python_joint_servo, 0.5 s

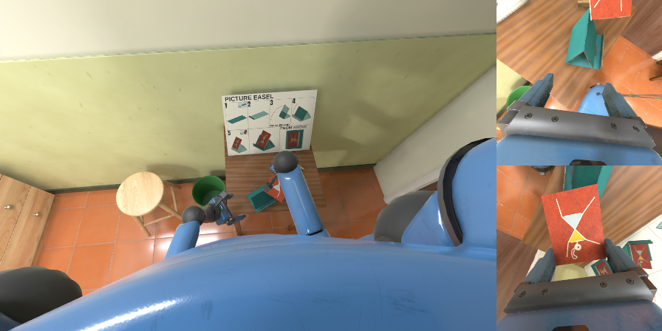R joints -7 -11 113 -12 -92 52, 404 -221 911, 19 -19 -96, 72 70 0, 89. L joints -21 -19 96 40 -53 113, 336 -4 833, 24 -64 -73, -94 -35 0, 94. Torso joints 796. Base. Camera 92 -11 1701, 44 -8 -89, -19 -98 0
right.servo_j([-0.129, -0.195, 1.974, -0.214, -1.611, 0.900])
right.gripper.move(0.089)
left.servo_j([-0.362, -0.334, 1.673, 0.706, -0.921, 1.971])
left.gripper.move(0.094)
torso.move(0.796)
base.move(0.000, 0.000, 0.000)

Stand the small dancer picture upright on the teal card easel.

right.servo_j([-0.325, -0.417, 2.033, -0.198, -1.086, 0.390])
right.gripper.move(0.084)
